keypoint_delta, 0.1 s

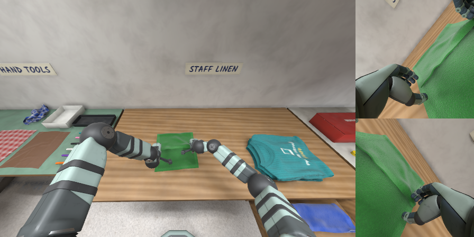R 95 689 460, 1 100 3, -5 -3 100, 38, tips 12 14 104, 18 65 106, 3 65 105, -11 65 102. L -119 685 436, -2 96 27, 6 27 -96, 38, tips 12 -14 105, 17 -65 105, 3 -65 105, -11 -65 102. Base. Head 0 42. Camera 1534, 0 67 74, 100 0 0

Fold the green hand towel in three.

R501489476504500490503502499t501498500i499503500m500503500r500503500 L500487490503501471502510482t500503500i500497500m500497500r500497500 B500500500
